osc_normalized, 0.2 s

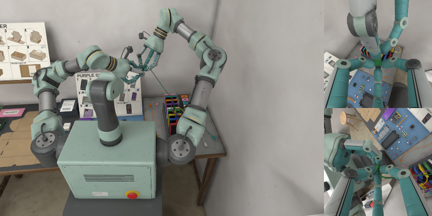R 458 -74 505, -31 45 -84, 27 -80 -53, 10, tips 0 -13 146, 11 7 145, -11 6 145. L 446 -57 468, 41 -70 -59, -60 -69 41, 12, tips 0 16 133, 14 -9 133, -8 -5 129. Base. Camera -402 -146 1002, 75 -1 -66, 0 -100 2

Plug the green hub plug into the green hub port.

[-0.002, -0.001, -0.006, 0.000, 0.000, 0.000, 0.81, 0.000, 0.000, 0.000, 0.000, 0.000, 0.000, 0.000, 0.000, 0.000, 0.000, 0.000, 0.000, 0.000, 0.000, 0.000, 1.00, 0.000, 0.000, 0.000, 0.000, 0.000, 0.000, -0.002, -0.007, 0.005, 0.000, 0.000, 0.000]
